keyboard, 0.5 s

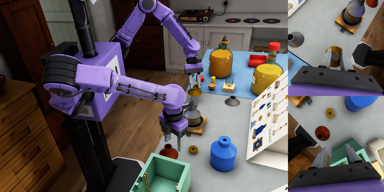R 46 619 601, 0 100 0, 65 0 -76, 57. L 209 668 1054, 1 84 -54, -100 0 -1, 30. Base. Camera 768, -6 55 83, 99 11 0

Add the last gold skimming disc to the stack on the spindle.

L> a9 r71 s87 e16 l1 x30
